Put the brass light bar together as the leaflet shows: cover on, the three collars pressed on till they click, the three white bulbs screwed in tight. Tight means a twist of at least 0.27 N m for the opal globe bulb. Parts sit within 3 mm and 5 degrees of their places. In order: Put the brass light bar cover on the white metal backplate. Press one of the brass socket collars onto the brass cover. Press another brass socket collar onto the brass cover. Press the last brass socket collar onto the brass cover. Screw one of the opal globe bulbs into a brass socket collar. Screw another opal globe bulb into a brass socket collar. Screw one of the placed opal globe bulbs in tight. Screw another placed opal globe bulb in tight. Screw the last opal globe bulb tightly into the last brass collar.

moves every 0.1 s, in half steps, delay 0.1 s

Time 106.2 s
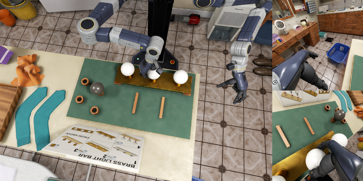C570 R512727358545589507413546484074t516500625i523588626m506588625r490543556l478542551e440662380 L607723324467591473435499576096t515511624i524398626m506396625r490460566l479461560e649669425

hold
hold
Rt500519501i500495501m500488499
R498500503499496502500t500506501i500498500m500496500
R499500502499494502500t500499500i500501500m500501500
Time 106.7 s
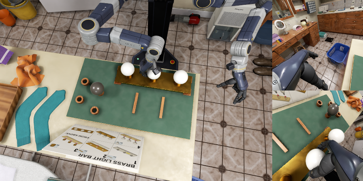C570 R512727358546589503411546493074t515500625i523589626m506589625r490543556l478542551e440662380 L607722324468591473435499576096t515511624i524398626m506396625r490460566l479461560e649669425

R500500500501484503500t500498500i500502500m500502500
R502500497500446500500t499498500i500504500m500504500
R503498495500406500500t499497500i500505500m500504500e491496504
R503498495499388502500t499493499i500509500m500512500r500498503l500499501
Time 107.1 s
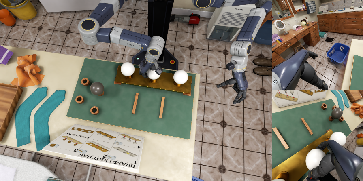C570 R512727358544589512414546475079t516497625i523591626m505591625r490543556l478542551e440663380 L607722324467591473435499576096t515511624i524398626m506396625r490460566l479461560e649669425

R507498497497384501500t500495499i500508499m501510500r500499503l501498505e490494505
R508498498498384499500t500498500i500506499r500498507l500499504
R509498501500386500500r500500504l500499503e493504503
R510498504499386502500r500500504l500500502e497506501
